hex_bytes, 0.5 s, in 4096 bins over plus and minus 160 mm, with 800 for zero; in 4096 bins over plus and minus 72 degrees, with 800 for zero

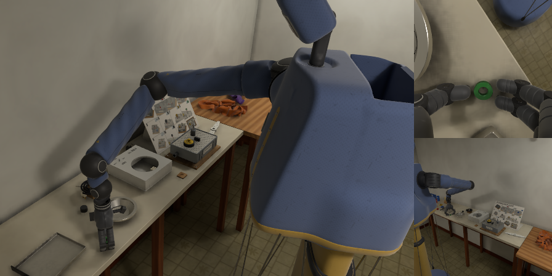R -317 1104 1017, -1 100 0, 35 1 -94, 39, tips 0 -31 158, 15 30 160, -15 31 160. Base. Camera 1108, 4 51 86, 100 -8 0

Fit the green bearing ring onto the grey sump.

800800800800800800D8080085A8018007858018007857FE800800800
